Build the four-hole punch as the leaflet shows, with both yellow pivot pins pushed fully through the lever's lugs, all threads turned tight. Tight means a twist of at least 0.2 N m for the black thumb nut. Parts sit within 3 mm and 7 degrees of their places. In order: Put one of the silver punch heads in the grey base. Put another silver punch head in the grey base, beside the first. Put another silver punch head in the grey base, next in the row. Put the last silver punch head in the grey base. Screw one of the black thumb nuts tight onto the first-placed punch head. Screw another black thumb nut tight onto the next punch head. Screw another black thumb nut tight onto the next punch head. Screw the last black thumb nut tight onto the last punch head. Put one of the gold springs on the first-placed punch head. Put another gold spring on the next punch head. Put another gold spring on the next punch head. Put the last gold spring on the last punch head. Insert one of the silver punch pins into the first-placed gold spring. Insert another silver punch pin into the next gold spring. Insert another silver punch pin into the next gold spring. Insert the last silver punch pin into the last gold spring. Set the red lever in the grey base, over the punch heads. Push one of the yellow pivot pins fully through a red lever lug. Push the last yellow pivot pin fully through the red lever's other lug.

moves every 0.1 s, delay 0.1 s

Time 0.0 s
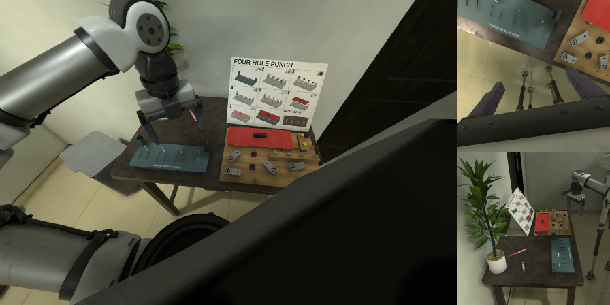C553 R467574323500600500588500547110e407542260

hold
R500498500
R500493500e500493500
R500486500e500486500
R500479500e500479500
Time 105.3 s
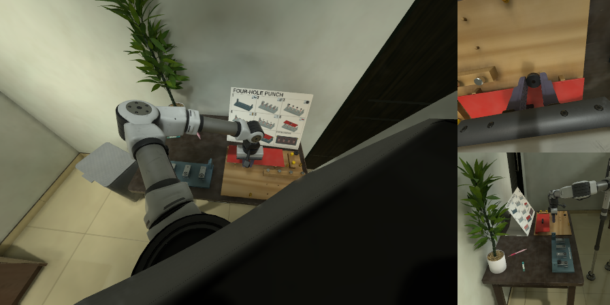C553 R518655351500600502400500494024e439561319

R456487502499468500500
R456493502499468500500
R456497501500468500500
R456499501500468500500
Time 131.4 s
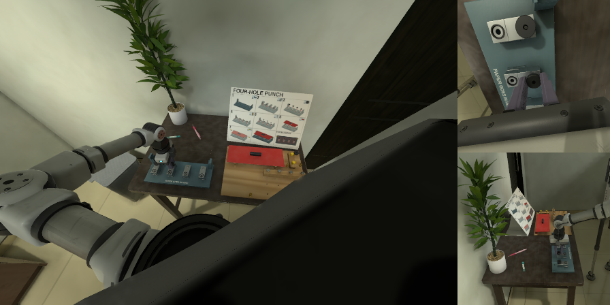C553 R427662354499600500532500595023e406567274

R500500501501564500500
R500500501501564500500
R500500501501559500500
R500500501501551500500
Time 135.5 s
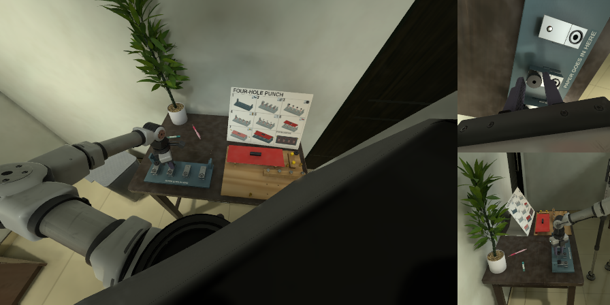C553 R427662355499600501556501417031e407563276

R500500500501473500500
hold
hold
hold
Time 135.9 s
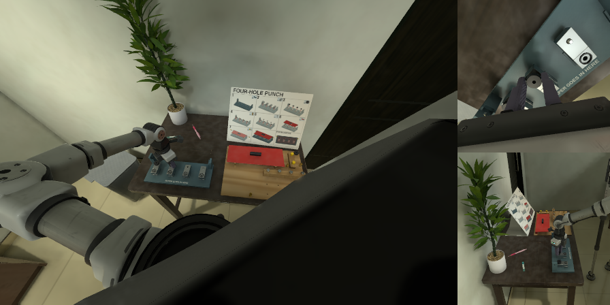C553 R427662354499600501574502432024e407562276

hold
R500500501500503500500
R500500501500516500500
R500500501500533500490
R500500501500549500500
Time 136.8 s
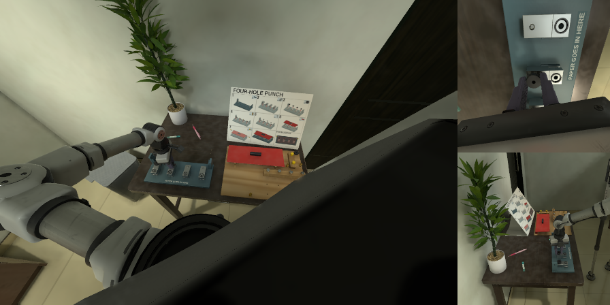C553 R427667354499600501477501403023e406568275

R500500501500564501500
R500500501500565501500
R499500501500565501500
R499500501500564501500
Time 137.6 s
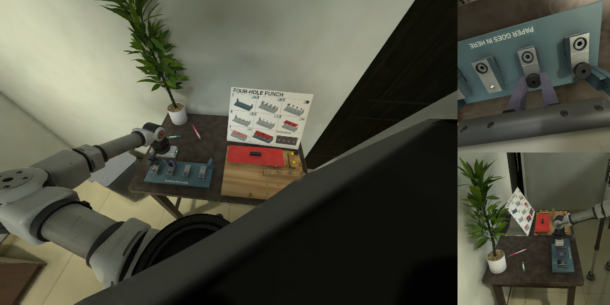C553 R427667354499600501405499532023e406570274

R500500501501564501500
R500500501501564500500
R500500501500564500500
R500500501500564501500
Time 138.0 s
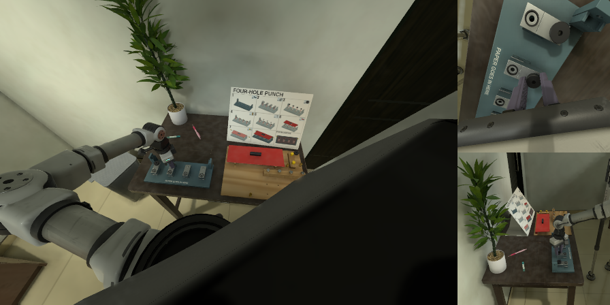C553 R427662354499600501466499594023e406567274

R500500501501564500500
R500500501500564500500
R500500501500564500500
R500500501501564500500
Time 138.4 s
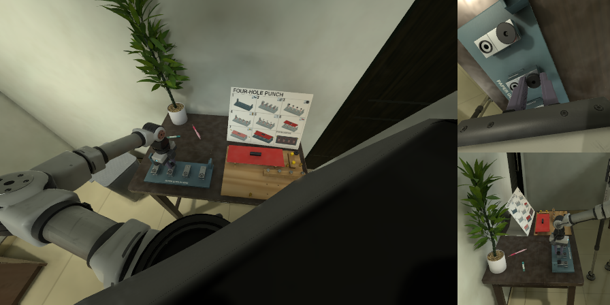C553 R427662354499600500562500579023e406568274

R500500501501562500500
R500500501501555500500
R500500501501545500500
R500500501501527500500
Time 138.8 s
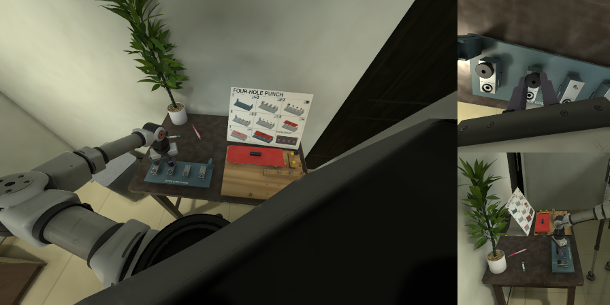C553 R427663354499600500598501520023e406568274

hold
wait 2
R500500501501500500510
R500500501501500500508
hold
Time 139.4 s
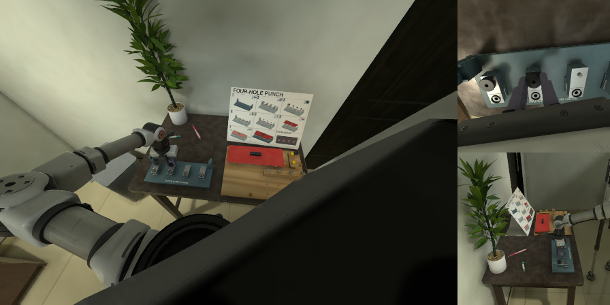C553 R427663354499600500600501504023e406568274

hold
hold
hold
R500500500500491500500
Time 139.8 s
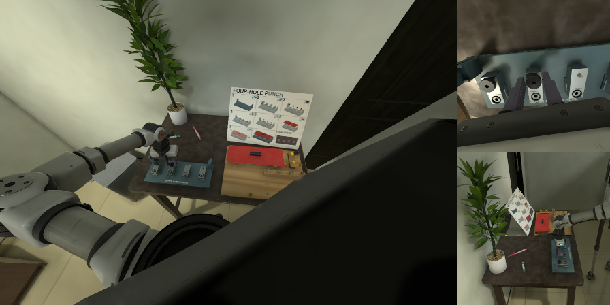C553 R427662355499600501600501504031e406568273

R500500500500475500500
R499500500500459500500
R500500499500446500500
R500500500500439500500
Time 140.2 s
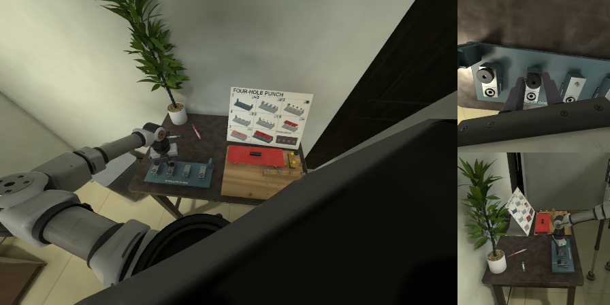C553 R427663355499600501585500552031e406568274

R500500500500437499500
R500500500500437499500
R500500500500436500500
R500500500500436500500e500500500
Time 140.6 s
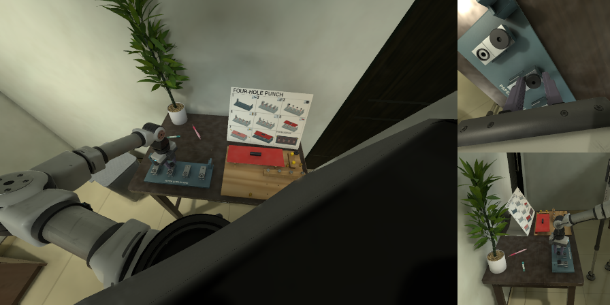C553 R427662355499600501513499599031e406567274

R500500500500436500500
R500500500500436499500
R500500500500437500500
R500500500500437500500
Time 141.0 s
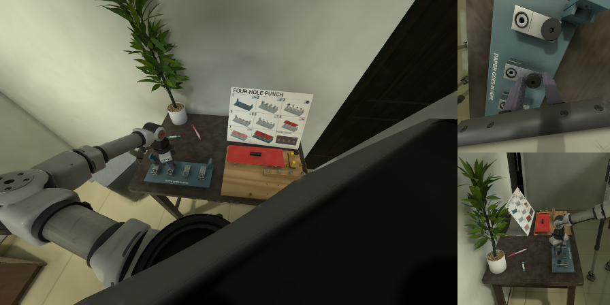C553 R427662355499600501439499579031e406567274

R501500500501437500500
R500500500501436500500
R500500499500436500500
R500500500500436499500
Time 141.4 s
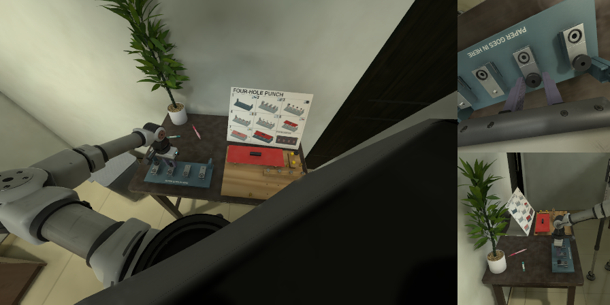C553 R427662355499600501400499492031e406565275

R500500500500436499500e500500500
R499500500500436500500
R500500500500437500500
R500500500500437500500
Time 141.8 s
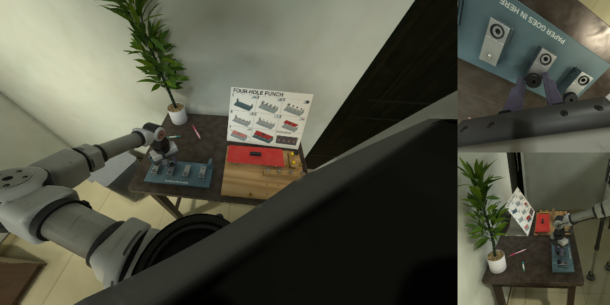C553 R427662355499600501444500417031e406565275

R500500500500437500500
R500500500500436500500e500499500
R500500500500436500500
R500500500500441500500
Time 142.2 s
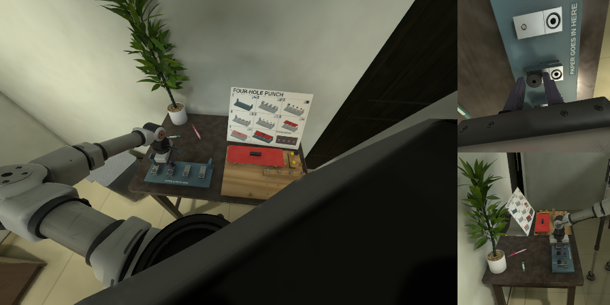C553 R427662355499600501519501402031e407564275

R500500500500449500500
R500500500500464500486
R501500500500482500500
hold
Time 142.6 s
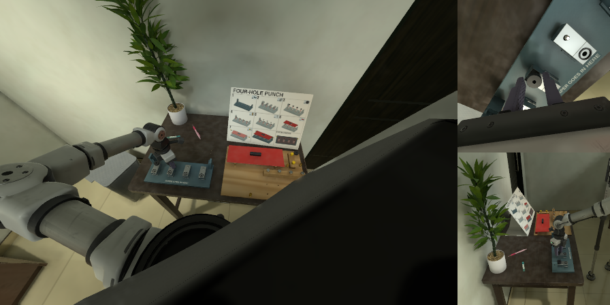C553 R427663355499600501573501432031e407563276

R500500500
hold
hold
R499500500500509500500
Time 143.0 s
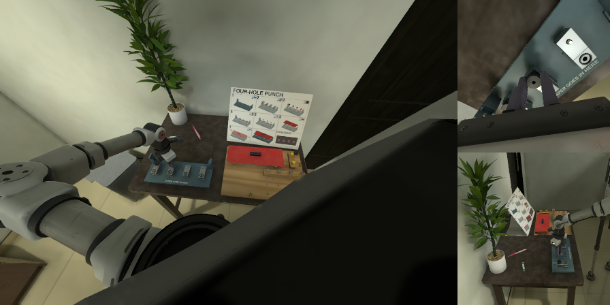C553 R427663355499600501573501432024e407563276

R499500500500523500490
R499500500500539500500
R499500500500552500500
R499500500500559500500
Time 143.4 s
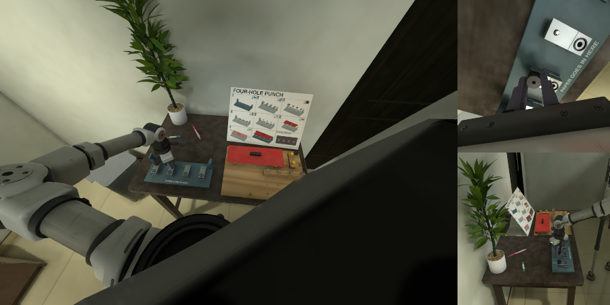C553 R427663355499600501534501406023e407564276

R499500501500561500500
R499500501500561500500
R499500501500561500500
R499500501500561500500
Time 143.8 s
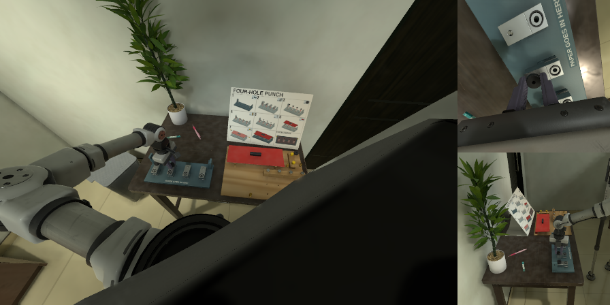C553 R427667354499600501443500418023e406569275

R499500501500561500500
R499500501500561501500
R499500501500561501500
R499500501500561501500
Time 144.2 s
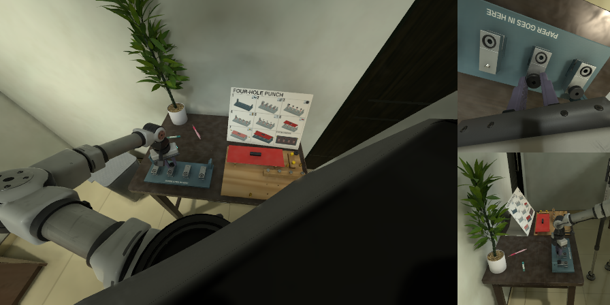C553 R427667354499600501401499488023e406570274

R499500501500562501500
R499500501500562500500
R500500501500561500500
R500500501501561501500
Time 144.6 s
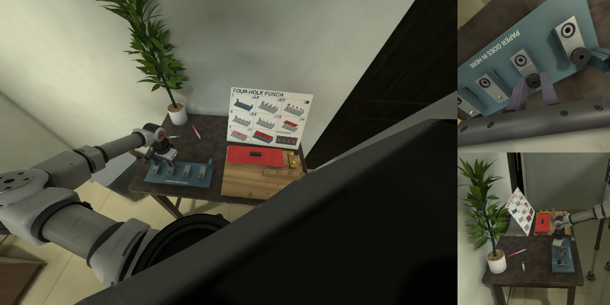C553 R427663354499600501426499567023e406567274

R500500501501561500500
R500500501500559500500
R500500501500554500500
R500500501501544500500
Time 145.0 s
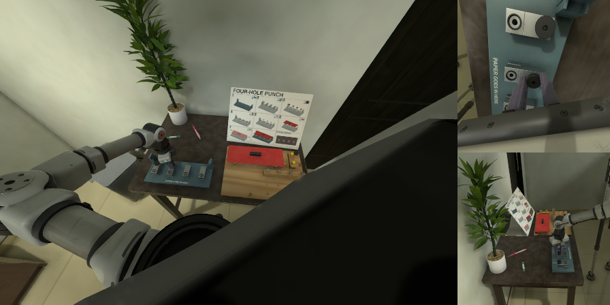C553 R427663354499600501495499600023e406568274

R500500501501533500500
R500500501500525501500
R500500501500522501500
R500500501501521500500
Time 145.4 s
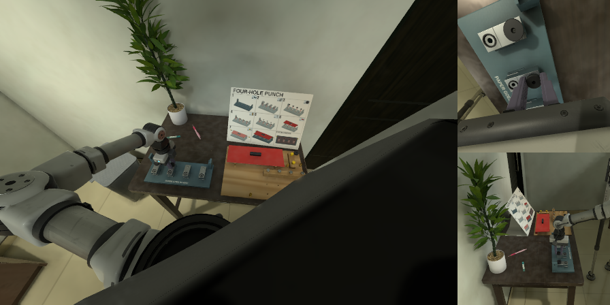C553 R427667354499600500530500595023e405572274

R500500501501521500500
R500500501500518500500
R500500501500512500500
R500500501500508500500
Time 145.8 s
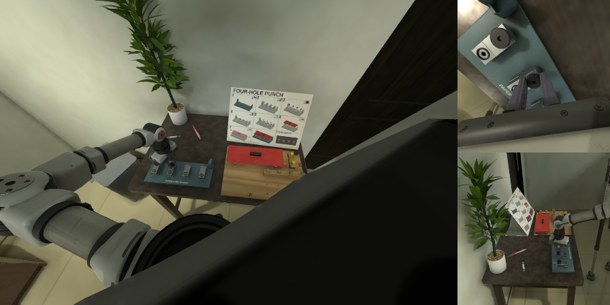C553 R427667354499600501547500588023e405572274

R500500501501506500500
R500500500501506500500
R500500500500505500500
R500500500500504500500
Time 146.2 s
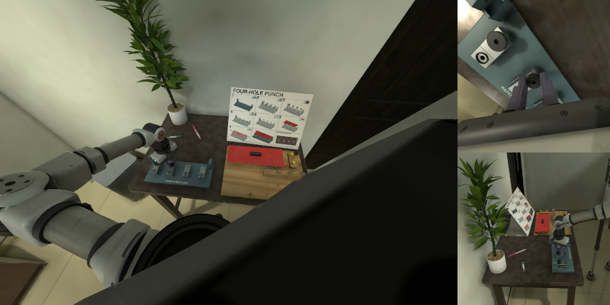C553 R427663355499600501552500585023e406568274

hold
hold
R500500500500502500510
R500500500500502500508
hold
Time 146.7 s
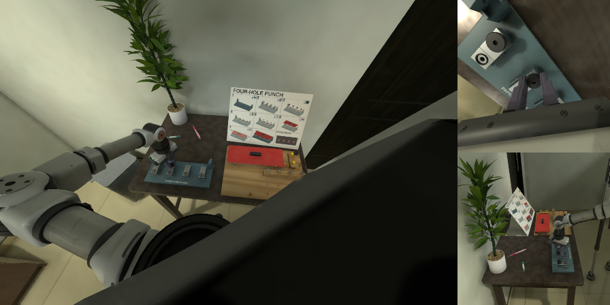C553 R427663355499600501553500585026e406568274

hold
R500498500
R501492500
R504484501500499500500
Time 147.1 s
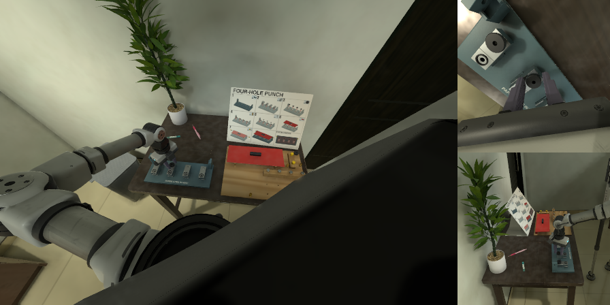C553 R427662355499600501554500584031e406567274

R519478503500495500500
R536478505500491500500
R550483507500488500500
R556490508500486500500
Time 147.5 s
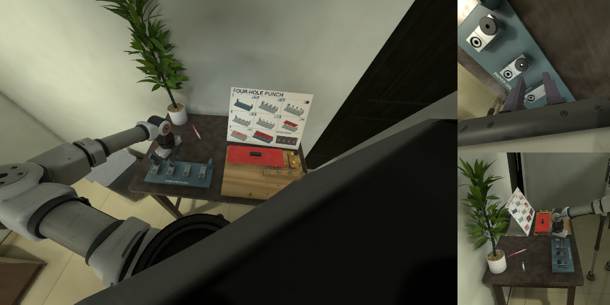C553 R442657357499600501543499590031e407566278

R559496509499485500500
R559498509499485500503
R559499509500485500500
R558500508500485500500
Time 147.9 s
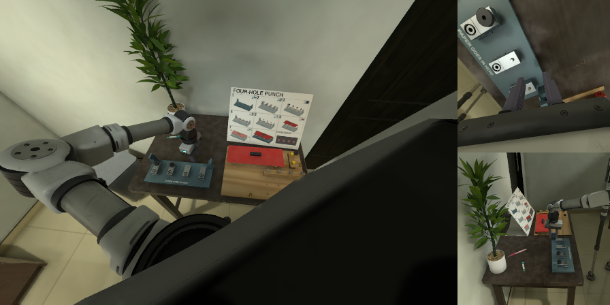C553 R464652360499600500525500597031e414561292

R559500508500485500500
R559500509500485500500
R558500509500485500500
R558500509500485499500
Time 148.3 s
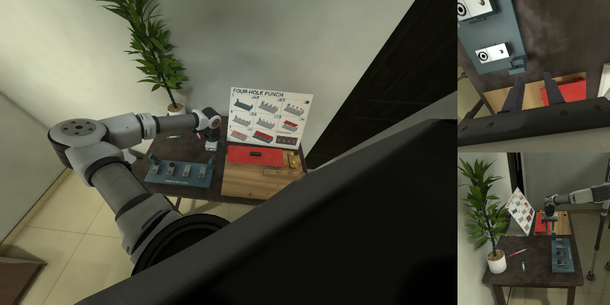C553 R488652364499600500504500600034e425562307

R558500508500486499500
R558500508500486500500
R559500508500485500500
R559500509501485500503
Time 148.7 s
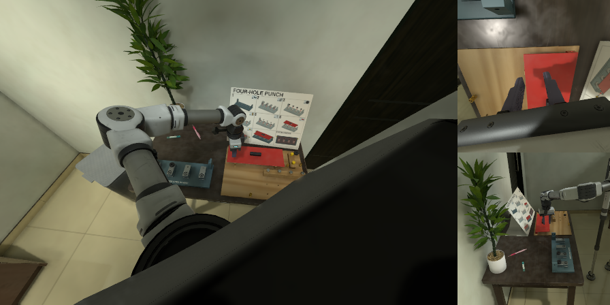C553 R515652368499600500481500598034e440565321

R558500510501485500500
R558500509500485500500
R559500509500485499500
R559500509500486499500
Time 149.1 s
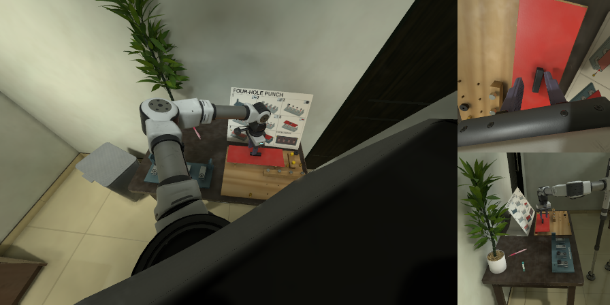C553 R539652372500600500461500592037e459567331

R558500509501486500500
R558501509501485500500
R559501509500485500500
R559500509500485500503
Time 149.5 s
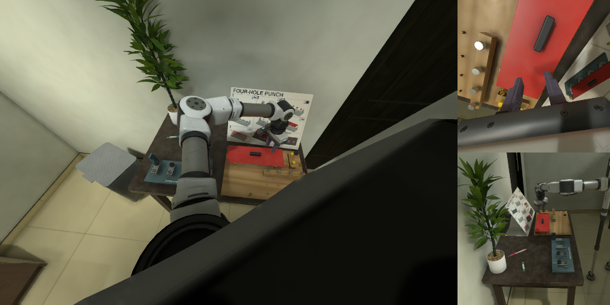C553 R560653375500600500444500583037e481571337

R559501509501486500500
R558503509501486500500
R556507509501486500500
R552510508501487500500
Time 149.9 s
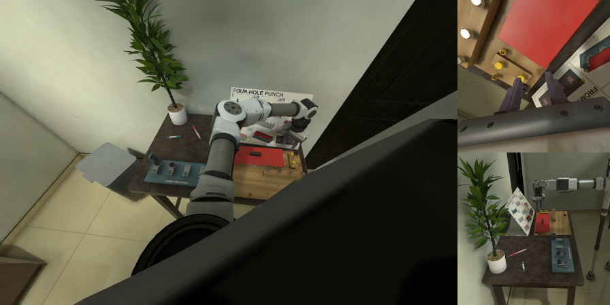C553 R586654379499600500427500568040e506575336

R538513506501491499500
R522513504501494499500
R507509503
R502504501
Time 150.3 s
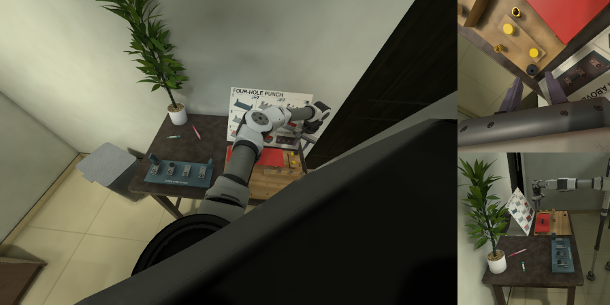C553 R594658380500600500422500563040e519580333

hold
R500500500
R500501500
R501506499
R502513498
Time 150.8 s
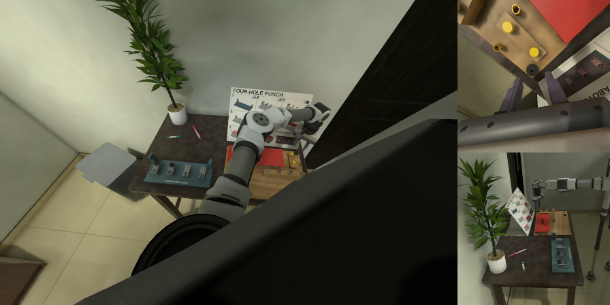C553 R594660380500600500422500563040e519581333

R502521499501500500500
R501524500
R500523499
R499517500
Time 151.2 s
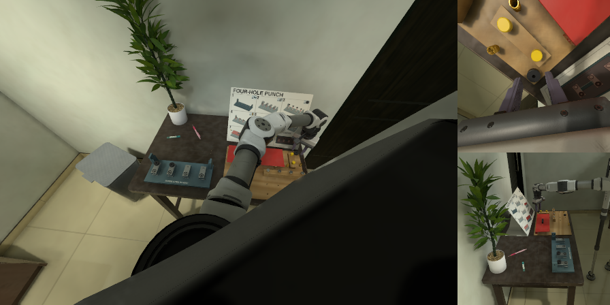C553 R595669380500600501422499563040e521585332

R499510500
hold
hold
R501500500500500500477
hold
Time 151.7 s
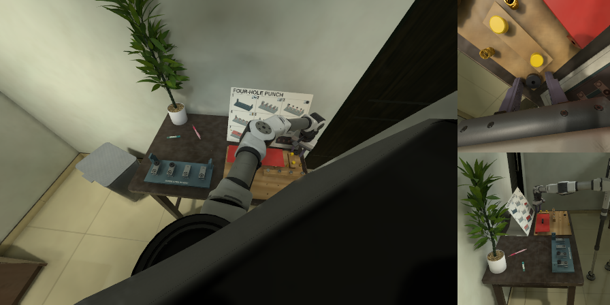C553 R595671380500600501422499563040e522587331

R500500500
hold
hold
hold
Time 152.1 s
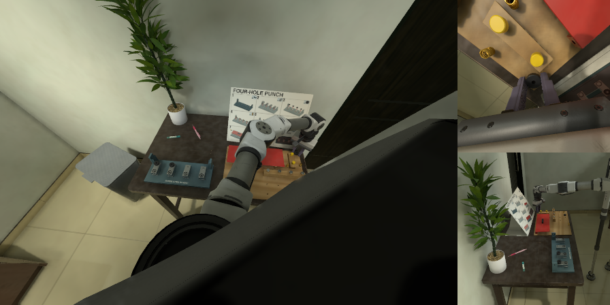C553 R595671380500600501422499563025e522587331

hold
R500500500500500500490
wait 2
R500491500
R497481499500499500500
R488466498500494500500
R476459496500487500500
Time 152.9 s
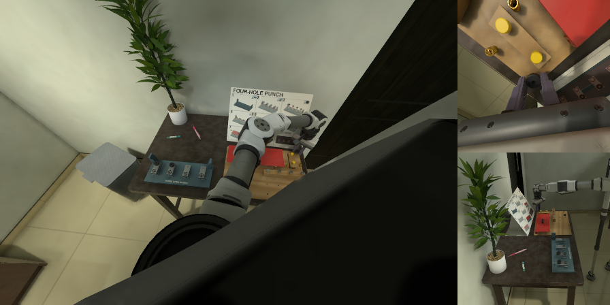C553 R592661379500600502419499559025e518582333

R462460494500479500500
R451470491499474500500
R444481490499470500500
R441490489499467500500
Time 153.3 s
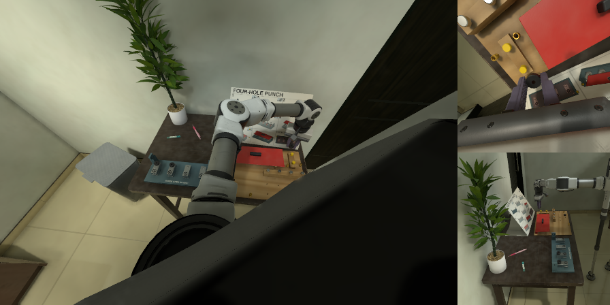C553 R575651376500600502405500531025e495571337

R439496488499466501500
R439499489499466500500
R439500489499467500500
R439500489499467500500
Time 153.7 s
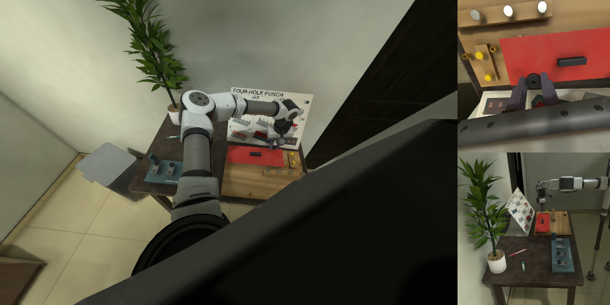C553 R548650371500600502402501479025e472564335

R439500489499467500500
R440501489499466500500
R440501489499467500500e452492477
R440500489499467500500e454491474
